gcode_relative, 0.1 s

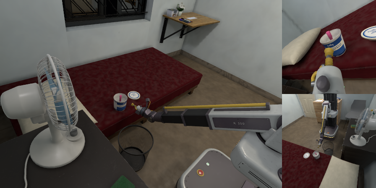R 839 131 114, 99 16 -4, 15 -96 -26, 40. Camera 168 816 975, 52 -59 -62, -67 -73 14

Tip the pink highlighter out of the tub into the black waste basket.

G91 G1 X1.0 Y0.4 Z-2.0 A0.1 B-0.8 C0.1 S40.0
